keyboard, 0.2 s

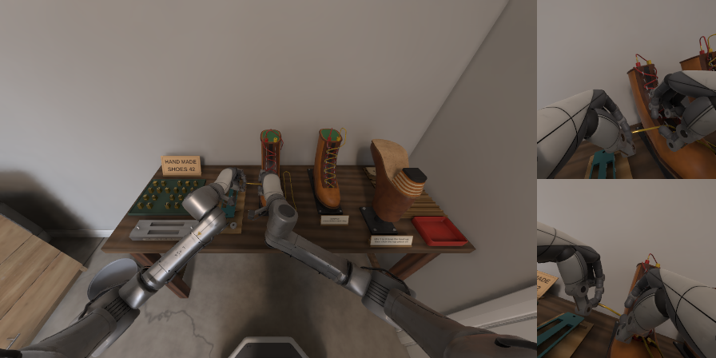R -35 499 523, -33 67 67, 7 -69 72, 5, tips 17 35 122, 19 66 123, 7 47 80, -11 44 71. L -96 501 528, 46 76 46, 1 52 -86, 0, tips 19 -44 122, 19 -58 124, 7 -49 68, -11 -46 61. Base. Head 0 42. Camera 617, 0 67 74, 100 0 0

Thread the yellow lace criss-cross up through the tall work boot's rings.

R> a2 f5 w5 l1
